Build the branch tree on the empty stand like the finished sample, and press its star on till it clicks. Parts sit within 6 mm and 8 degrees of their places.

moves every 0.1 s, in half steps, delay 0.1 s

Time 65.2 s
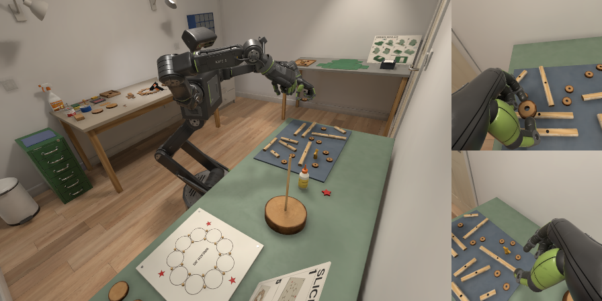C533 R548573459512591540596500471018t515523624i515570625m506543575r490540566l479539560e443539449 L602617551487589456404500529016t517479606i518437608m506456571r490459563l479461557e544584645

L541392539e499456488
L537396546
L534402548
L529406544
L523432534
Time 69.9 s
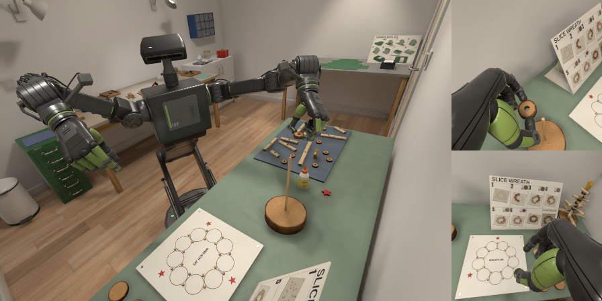C533 R421573357537591520548500412018t515523624i515570625m506543575r490540566l479539560e339539424 L544583385460589478452500588016t517479606i518437608m506456571r490459563l479461557e545569488

L496552503
L493546496
L495530497
L497512501
hold
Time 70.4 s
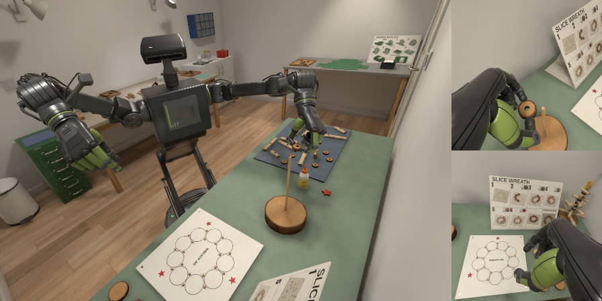C533 R421573357537591520548500412018t515523624i515570625m506543575r490540566l479539560e339539424 L544594386460589478452500588016t517479606i518437608m506456571r490459563l479461557e548575491

L501498503
hold
L497498501
L490500497
L484502492498500499500
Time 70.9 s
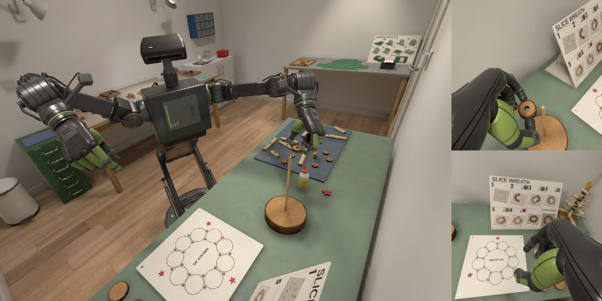C533 R421573357537591520548500412018t515523624i515570625m506543575r490540566l479539560e339539424 L544595386460589478452500588016t517479606i518437608m506456571r490459563l479461557e548576491

L479504489496500498500
L477504488496500498500
L482506491496500498500
L489508495
L495510497
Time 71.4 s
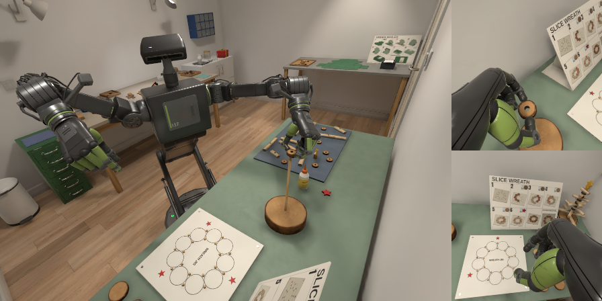C533 R421573357537591520548500412018t515523624i515570625m506543575r490540566l479539560e339539424 L539596383461589476452503588016t517479606i518437608m506456571r490459563l479461557e547576489

L497510501
L501510503
L501508503
hold
hold
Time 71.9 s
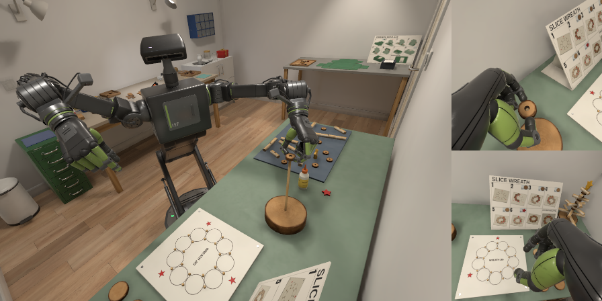C533 R421573357537591520548500412018t515523624i515570625m506543575r490540566l479539560e339539424 L538599382461589476452503588016t517479606i518437608m506456571r490459563l479461557e547578489

L501498503
hold
L501500503e500492504
L499514502e501500503
L499532502
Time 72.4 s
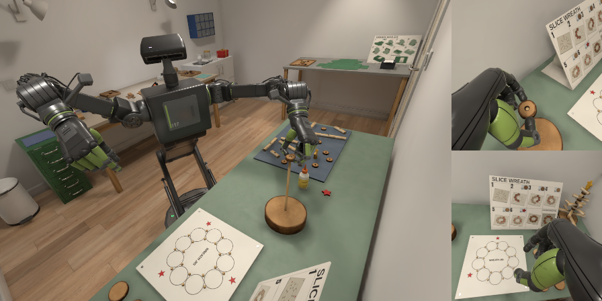C533 R421573357537591520548500412018t515523624i515570625m506543575r490540566l479539560e339539424 L538600382462589476452503588016t517479606i518437608m506456571r490459563l479461557e547577490

L501560503
L501578503
L501588503
L499588502
L499588502e502534505
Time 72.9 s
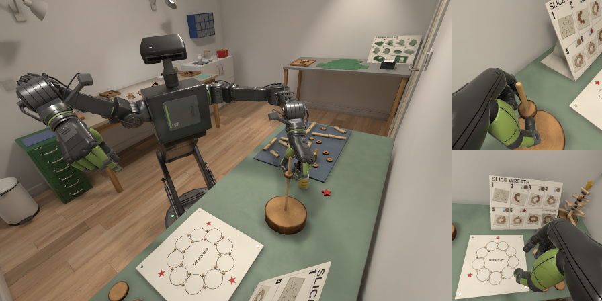C533 R421573357537591520548500412018t515523624i515570625m506543575r490540566l479539560e339539424 L538619382462589476452503588016t517479606i518437608m506456571r490459563l479461557e549585491

L499590502
L499590502
L499590502
L500588500
L500584500
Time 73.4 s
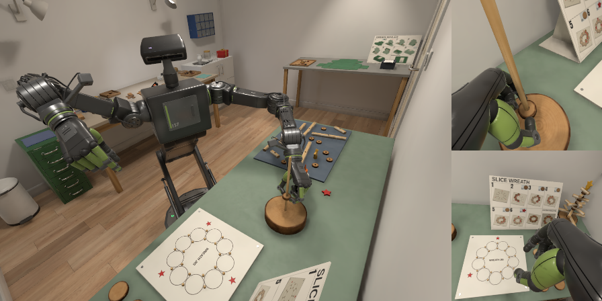C533 R421573357537591520548500412018t515523624i515570625m506543575r490540566l479539560e339539424 L538644382462589476452503588016t517479606i518437608m506456571r490459563l479461557e549596492

L499568502e492526494
L499546502
L500520500
L499506502
hold
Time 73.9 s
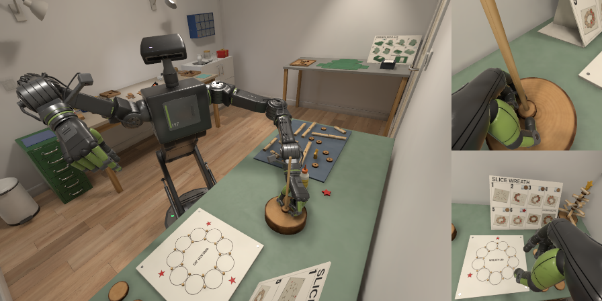C533 R421573357537591520548500412018t515523624i515570625m506543575r490540566l479539560e339539424 L538657382462589476452503588016t517479606i518438607m506456571r490459563l479461557e547602491

hold
Lt499500500i500501500
Lt500501500i500501500
Lt500502500i500498500
Lt498504500i499496499
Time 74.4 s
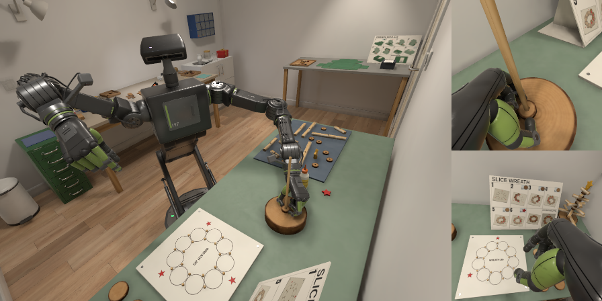C533 R421573357537591520548500412018t515523624i515570625m506543575r490540566l479539560e339539424 L538657382462589476452503588018t516480606i518437608m506456571r490459563l479461557e547603491

Lt498505501i498489499m500500501r500500501l500500501
Lt499505502i499490500m500500502r500500502
Lt500504501i499494500m500500503l500500502
Lt501504501r500500502
hold
hold
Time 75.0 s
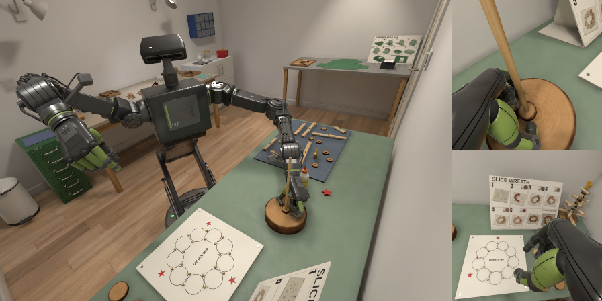C533 R421573357537591520548500412018t515523624i515570625m506543575r490540566l479539560e339539424 L538657382462589476452503588029t516486608i516426607m506456574r490459565l479461559e547602491

hold
Lt499501500
Lt499500500
hold
hold
Lt499500500
hold
Lt499499500
hold
hold
hold
hold
Lt498500500
hold
hold
hold
hold
hold
Lt499499500
hold
hold
hold
Lt499500500
hold
hold
hold
hold
Lt499501500
hold
hold
hold
hold
Lt499501501
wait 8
Lt498501500
L503496504
L508486506
